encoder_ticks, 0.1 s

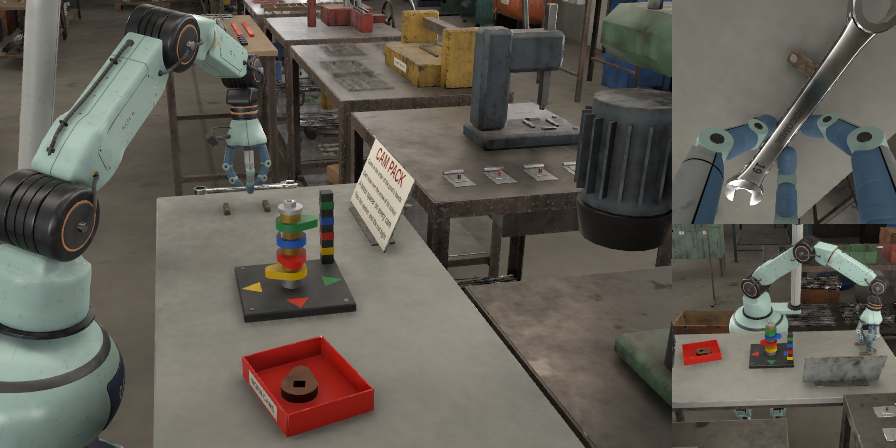R joints -59 42 69 -14 70 -26, 306 501 59, 1 -11 -99, -2 99 -11, 25, tips 0 -16 149, 18 14 147, -18 14 147. Torso joints 162. Base. Camera 186 -1155 640, 17 91 -38, 98 -19 0
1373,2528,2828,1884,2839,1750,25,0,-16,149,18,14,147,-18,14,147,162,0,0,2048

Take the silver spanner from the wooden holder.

1374,2513,2850,1883,2833,1751,10,0,4,139,16,2,144,-17,2,144,162,0,0,2048
